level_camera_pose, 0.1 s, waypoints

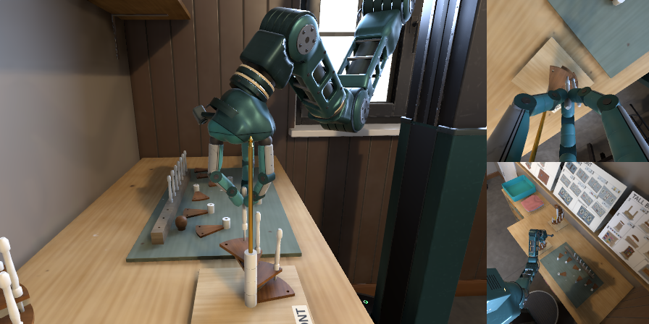R 0 175 403, 2 100 0, 94 -2 33, 1, tips 0 -9 152, 8 4 152, -7 4 152. Base. Camera 337, 0 28 96, 100 1 0
R500544351502600500594498533001t500500500i500500500m500500500 B500500500

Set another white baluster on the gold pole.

R498546350503600501594497533000t500507496i491493494m509494494
